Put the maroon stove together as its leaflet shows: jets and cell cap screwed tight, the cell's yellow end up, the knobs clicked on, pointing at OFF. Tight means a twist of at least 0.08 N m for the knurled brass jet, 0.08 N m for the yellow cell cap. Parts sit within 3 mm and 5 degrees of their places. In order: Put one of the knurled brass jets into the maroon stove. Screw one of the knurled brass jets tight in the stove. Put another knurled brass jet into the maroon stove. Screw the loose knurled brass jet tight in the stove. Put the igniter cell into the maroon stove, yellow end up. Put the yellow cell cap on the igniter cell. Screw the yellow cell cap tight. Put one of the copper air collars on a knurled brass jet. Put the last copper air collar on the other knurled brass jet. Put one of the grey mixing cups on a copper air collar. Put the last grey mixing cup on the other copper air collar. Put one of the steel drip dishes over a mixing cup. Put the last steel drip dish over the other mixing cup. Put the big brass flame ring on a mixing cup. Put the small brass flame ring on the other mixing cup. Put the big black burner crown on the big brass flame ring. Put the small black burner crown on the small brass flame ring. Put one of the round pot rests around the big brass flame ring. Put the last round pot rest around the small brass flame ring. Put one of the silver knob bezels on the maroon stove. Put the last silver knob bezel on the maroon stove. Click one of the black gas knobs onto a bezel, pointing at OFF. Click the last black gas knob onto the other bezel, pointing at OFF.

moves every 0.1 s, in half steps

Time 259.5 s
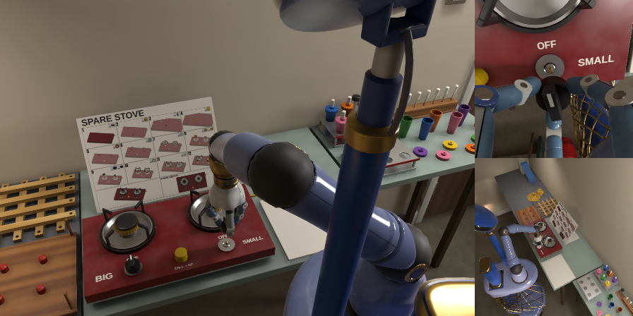C539 R492697434500600500592500460032t500476646i520511646m479512646e515596366

R495508497500514500500
Rt500507497i492494496m508495497
hold
hold
R500512500
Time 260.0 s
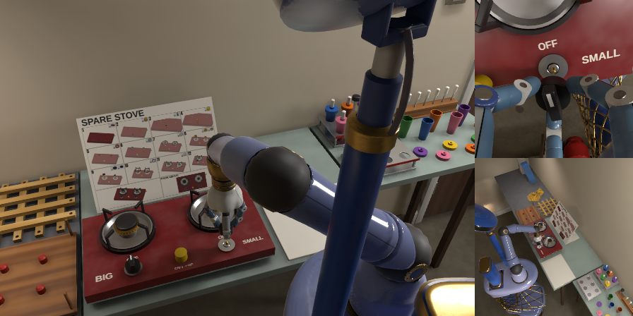C539 R491698434500600500589500455032t500476646i520511646m479512646e514597366

R502528501
R501544503
R501552503499500502500
R500546500t500509497i490494496m509494496
R500536500t500510496i489493495m511494495
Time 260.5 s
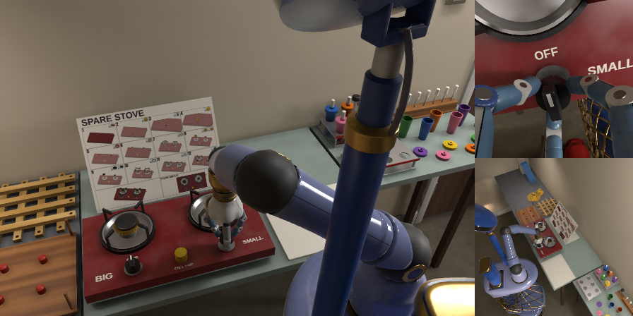C539 R491709434500600500589500455032t500476646i520511646m479512646e510601369

R500524500t500511495i487493494m512493494
R500518500t500508497i491495496m508495496e489514499
Re493510497
R501504498i491494496
Rt500509497i489493496m510493496
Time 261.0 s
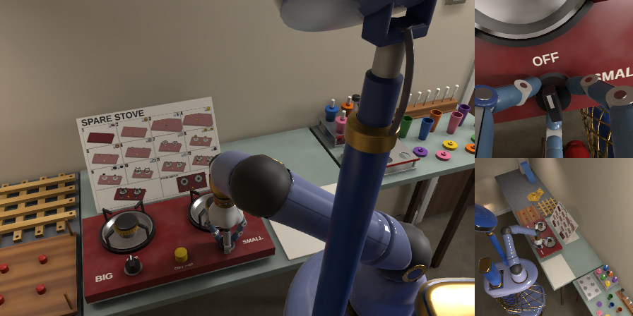C539 R491713434500600500589500455032t500476646i520511646m478512646e508604369

Rt500510496i488492495m512493495
Rm512492495
R500498500
R500494500
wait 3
Rt500505498i493496497m506496497
Rt500499500i499500500m501500500
Ri501500500m499500500
R500492500t500499500i501501500m499501500
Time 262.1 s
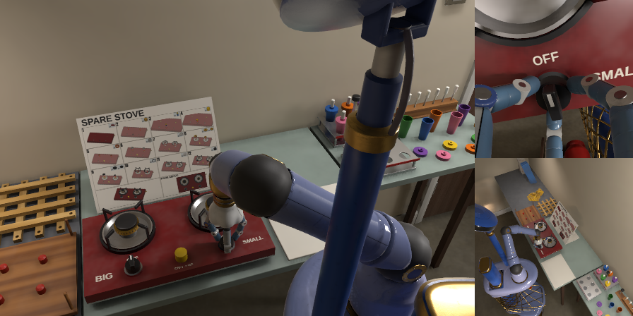C539 R491712434500600500589500455035t500475646i521512647m477513646e509603369

R500484500t500498500i502501500m498501500
R504472502t500498500m498501500
R517454510t500492500i508505500m493504500
R534438523t500487500i513507500m488507500
R554438536t500483500i516509500m485509500
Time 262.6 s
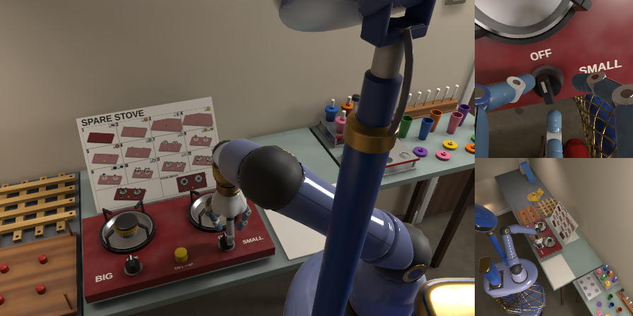C539 R495703436499600500589501455051t500466646i529516647m471517647e513598369

R571448547t500486500i513508500m488507500
R580458556
R583466557t500496500e518482542
R585472558
R583476557
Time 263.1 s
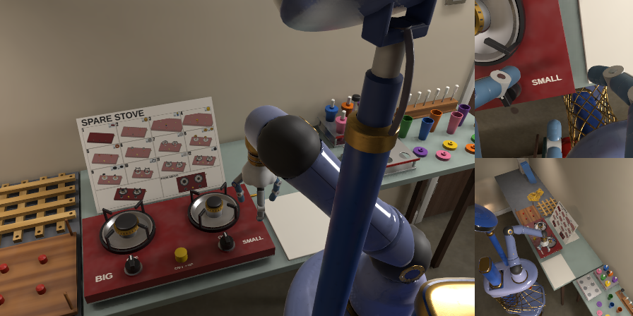C539 R515692450499600500589501455079t500452646i541524647m459524647e520591379

R580480556
R573484552
R553488538
R534492523
R515496510
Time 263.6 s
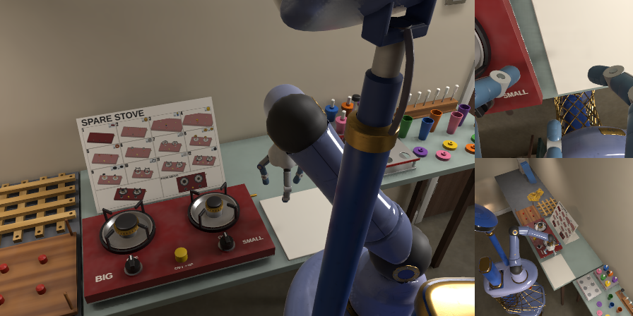C539 R531688462500600499589500455079t500452646i541524647m459524647e524589390

hold
hold
hold
R500500500
hold
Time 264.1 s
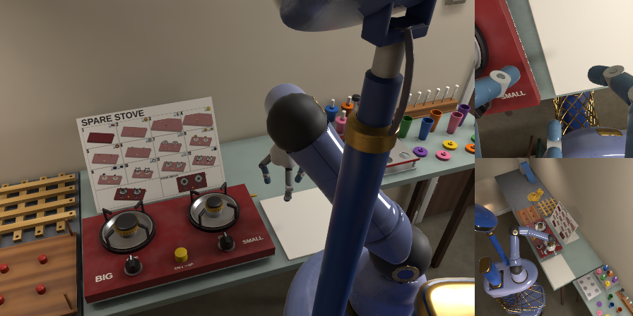C539 R531688462500600500589500455079t500452646i541524647m459524647e524589390

hold
hold
hold
hold
hold
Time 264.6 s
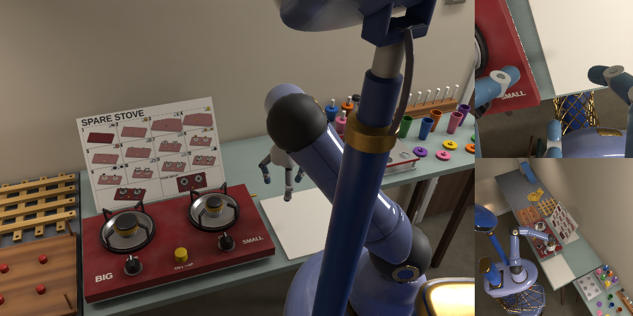C539 R531688462500600500589500455079t500452646i541524647m459524647e524589390

done
